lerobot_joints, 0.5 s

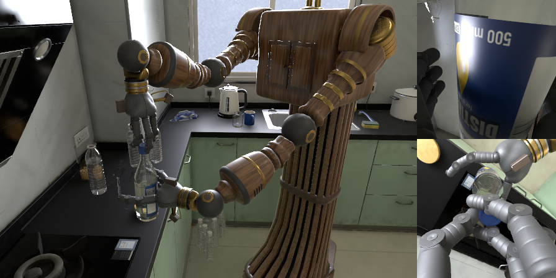R joints 67 -16 43 -6 -110 -73, 723 -57 393, 0 1 -100, 8 100 1, 24, tips 0 -17 145, 23 -13 139, 0 25 148, -23 -13 139. L joints 42 -10 26 -83 56 -26, 737 -91 244, 46 -89 0, 89 46 0, 111, tips 0 65 145, 23 -64 146, 0 -64 147, -23 -63 147. Torso joints 930. Camera 1057 613 714, -60 -70 -39, -76 65 -1
{"right_j1.pos": 67.1, "right_j2.pos": -16.4, "right_j3.pos": 42.7, "right_j4.pos": -6.3, "right_j5.pos": -110.3, "right_j6.pos": -72.7, "right_grip.pos": 19, "right_thumb_x.pos": 0.0, "right_thumb_y.pos": -16.5, "right_thumb_z.pos": 145.2, "right_index_x.pos": 23.0, "right_index_y.pos": -12.8, "right_index_z.pos": 139.0, "right_middle_x.pos": 0.0, "right_middle_y.pos": 25.3, "right_middle_z.pos": 148.0, "right_ring_x.pos": -23.0, "right_ring_y.pos": -12.7, "right_ring_z.pos": 139.1, "left_j1.pos": 41.7, "left_j2.pos": -10.2, "left_j3.pos": 26.3, "left_j4.pos": -83.0, "left_j5.pos": 55.9, "left_j6.pos": -26.4, "left_grip.pos": 88, "left_thumb_x.pos": 0.0, "left_thumb_y.pos": 65.1, "left_thumb_z.pos": 145.5, "left_index_x.pos": 23.0, "left_index_y.pos": -63.5, "left_index_z.pos": 146.5, "left_middle_x.pos": 0.0, "left_middle_y.pos": -63.9, "left_middle_z.pos": 146.6, "left_ring_x.pos": -23.0, "left_ring_y.pos": -63.4, "left_ring_z.pos": 147.0, "t1.pos": 929.6}

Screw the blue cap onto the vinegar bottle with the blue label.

{"right_j1.pos": 64.4, "right_j2.pos": -11.3, "right_j3.pos": 47.6, "right_j4.pos": -3.8, "right_j5.pos": -111.0, "right_j6.pos": -69.1, "right_grip.pos": 8, "right_thumb_x.pos": 0.0, "right_thumb_y.pos": 5.4, "right_thumb_z.pos": 134.8, "right_index_x.pos": 23.0, "right_index_y.pos": -12.0, "right_index_z.pos": 139.1, "right_middle_x.pos": 0.0, "right_middle_y.pos": -12.2, "right_middle_z.pos": 131.0, "right_ring_x.pos": -23.0, "right_ring_y.pos": -12.4, "right_ring_z.pos": 139.1, "left_j1.pos": 41.0, "left_j2.pos": -10.2, "left_j3.pos": 27.6, "left_j4.pos": -83.4, "left_j5.pos": 55.8, "left_j6.pos": -25.8, "left_grip.pos": 89, "left_thumb_x.pos": 0.0, "left_thumb_y.pos": 66.0, "left_thumb_z.pos": 145.4, "left_index_x.pos": 23.0, "left_index_y.pos": -64.3, "left_index_z.pos": 146.1, "left_middle_x.pos": 0.0, "left_middle_y.pos": -64.2, "left_middle_z.pos": 146.5, "left_ring_x.pos": -23.0, "left_ring_y.pos": -63.5, "left_ring_z.pos": 147.1, "t1.pos": 929.8}
